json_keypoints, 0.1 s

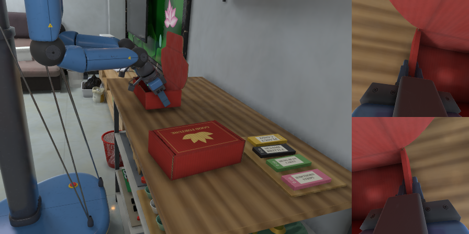R 483 -116 40, 54 1 -84, 1 -100 -1, 14. L 479 114 38, 53 0 -85, 0 -100 0, 14. Base. Camera 129 -1119 431, 35 85 -39, 94 -35 7
{"right": {"points": [419.1, -117.7, 140.9, 483.3, -99.5, 39.7, 483.5, -133.4, 39.5]}, "left": {"points": [415.2, 113.4, 139.8, 479.1, 96.6, 38.2, 479.1, 130.4, 38.2]}, "base": [0.0, 0.0, 0.000]}

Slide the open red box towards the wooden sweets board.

{"right": {"points": [419.5, -118.2, 140.8, 483.4, -101.3, 39.5, 483.7, -131.8, 39.2]}, "left": {"points": [415.7, 113.3, 138.8, 479.7, 98.0, 37.3, 479.7, 128.4, 37.3]}, "base": [0.3, 0.3, 0.000]}
